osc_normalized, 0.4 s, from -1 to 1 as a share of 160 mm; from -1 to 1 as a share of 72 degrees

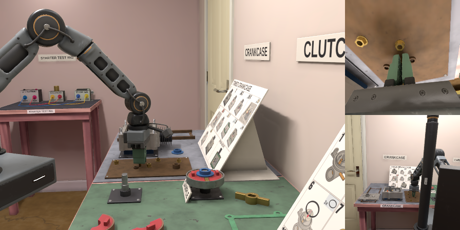R 400 338 25, 0 0 -100, 24 -97 0, 5. Base. Camera 886 -582 354, -36 91 -17, 93 37 -2

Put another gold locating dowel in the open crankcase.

[0.001, 0.001, 0.085, 0.000, 0.000, 0.000, 1.00, 0.000, 0.000, 0.000]
